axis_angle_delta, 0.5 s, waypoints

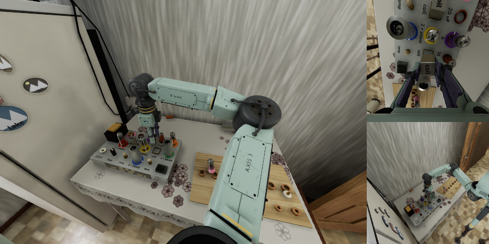R 572 299 162, 0 -1 -100, 96 27 0, 31. Base. Head 20 38. Camera 237 30 566, 74 27 -62, 34 -94 0

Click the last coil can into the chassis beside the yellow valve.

position: 0.1 -0.1 -3.4; rotation: -0.02 0.00 -1.00 9.6; gripper: 2.1
base: 0.0 0.0 0.0
